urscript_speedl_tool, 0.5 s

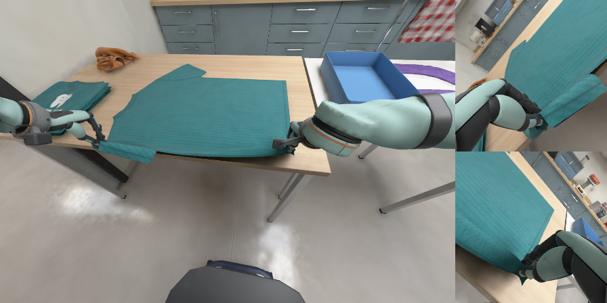R 160 353 264, 0 100 0, 16 0 99, 0, tips 14 32 105, 18 43 106, 7 44 105. L -353 293 260, 0 100 -1, -16 -1 -99, 0, tips 13 -32 105, 19 -42 106, 5 -41 106. Base. Head 9 36. Camera 404, -4 81 58, 100 5 0

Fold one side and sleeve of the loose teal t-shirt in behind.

speedl(in_tool([0.001, 0.039, -0.024, 0.00, 0.00, 0.00]), a=5) # right
rq_move(255) # right
set_thumb([0.000, 0.000, 0.000]) # right
set_index([0.000, 0.000, 0.000]) # right
set_middle([0.000, 0.000, 0.000]) # right
speedl(in_tool([0.000, -0.111, -0.072, 0.00, 0.00, 0.00]), a=5) # left
rq_move(255) # left
set_thumb([0.000, 0.000, 0.000]) # left
set_index([0.000, 0.000, 0.000]) # left
set_middle([0.000, 0.000, 0.000]) # left
set_base([0.000, 0.000, 0.000])
set_head([0.00, 0.00])
